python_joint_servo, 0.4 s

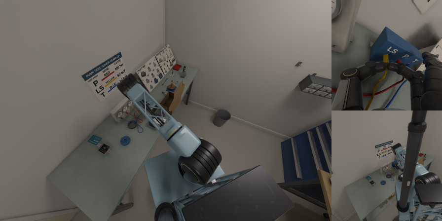R joints -23 75 -23 98 -10 -63 78, 913 117 51, 89 28 -37, 45 -70 56, 0, tips 0 -14 159, 30 100 174, 0 9 162, -30 99 174. Torso joints 695. Base. Camera 9 176 988, 56 -23 -80, -38 -93 0
arm.servo_j([-0.396, 1.317, -0.401, 1.718, -0.173, -1.099, 1.362])
arm.gripper.move(0.000)
arm.move_thumb(0.000, -0.014, 0.159)
arm.move_index(0.030, 0.100, 0.174)
arm.move_middle(0.000, 0.009, 0.162)
arm.move_ring(-0.030, 0.099, 0.174)
torso.move(0.695)
base.move(0.000, 0.000, 0.000)

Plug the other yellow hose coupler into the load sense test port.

arm.servo_j([-0.396, 1.317, -0.402, 1.721, -0.172, -1.098, 1.361])
arm.gripper.move(0.017)
arm.move_thumb(0.000, -0.022, 0.158)
arm.move_index(0.030, 0.121, 0.160)
arm.move_middle(0.000, 0.020, 0.160)
arm.move_ring(-0.030, 0.124, 0.158)
